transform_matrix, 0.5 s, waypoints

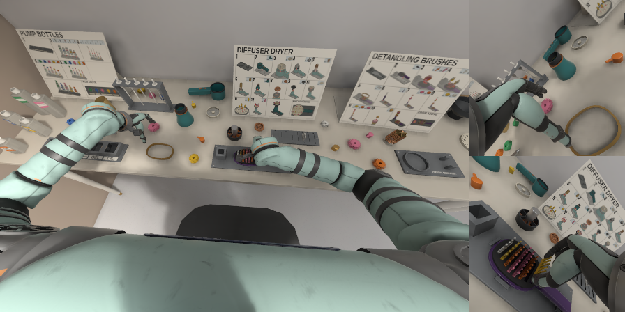R 412 -58 68, 0 0 -100, 100 -2 0, 23, tips 12 14 105, 12 64 105, 5 36 59. L 454 381 116, -2 0 -100, -100 2 2, 81, tips 13 10 103, 18 -89 104, 3 -89 105. Base. Camera 95 6 630, 46 3 -89, 7 -100 0
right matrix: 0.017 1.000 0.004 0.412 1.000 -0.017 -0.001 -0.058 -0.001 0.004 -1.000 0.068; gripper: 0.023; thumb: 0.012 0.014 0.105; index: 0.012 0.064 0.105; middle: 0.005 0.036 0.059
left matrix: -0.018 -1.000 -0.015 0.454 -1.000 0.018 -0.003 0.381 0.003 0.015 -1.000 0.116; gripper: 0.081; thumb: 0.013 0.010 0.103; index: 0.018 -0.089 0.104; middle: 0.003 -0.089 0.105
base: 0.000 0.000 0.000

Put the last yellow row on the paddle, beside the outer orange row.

right matrix: 0.025 1.000 -0.012 0.412 0.999 -0.025 -0.027 -0.058 -0.028 -0.012 -1.000 0.057; gripper: 0.008; thumb: 0.012 0.017 0.105; index: 0.013 0.060 0.105
left matrix: -0.018 -1.000 -0.015 0.454 -1.000 0.018 -0.002 0.381 0.002 0.015 -1.000 0.116
